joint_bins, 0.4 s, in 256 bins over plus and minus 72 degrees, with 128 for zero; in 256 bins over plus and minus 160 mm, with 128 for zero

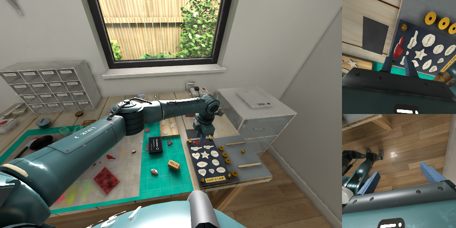R joints 108 106 -97 124 -88 103 0, 267 -460 213, -2 0 -100, 31 -95 -1, 110. L joints 76 -4 -89 53 77 -84 -8, 525 -50 64, 0 2 -100, -91 -41 -1, 30. Torso joints 460. Base. Head 11 40. Camera 113 16 548, 75 15 -64, 19 -98 0

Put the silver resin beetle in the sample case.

128 128 127 128 128 127 128 255 127 148 130 162 126 123 187 69 130 128 128 128 128 128
